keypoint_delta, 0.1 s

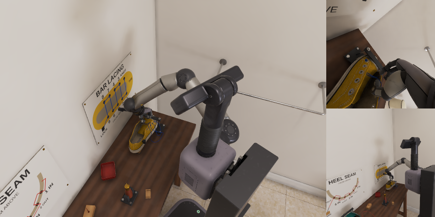R -91 976 828, 12 97 -19, 53 9 84, 9, tips 15 24 90, 15 55 92, 5 37 62, -8 33 55. Base. Camera 1098, 0 73 69, 100 0 0

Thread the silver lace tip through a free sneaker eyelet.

R488521520529489475534490483t500500500i500500500m500500500r500500499 B500500500
